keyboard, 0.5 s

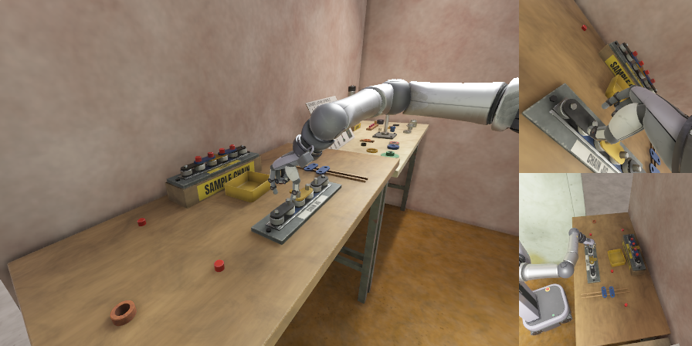R 45 261 509, 0 100 1, -77 -1 64, 25, tips 13 13 104, 13 65 106, 6 37 57, -8 34 51. Base. Camera 340, -2 38 93, 100 6 0

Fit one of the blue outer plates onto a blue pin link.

> d41 r1 w99 middle -1 0 3 ring 0 0 2
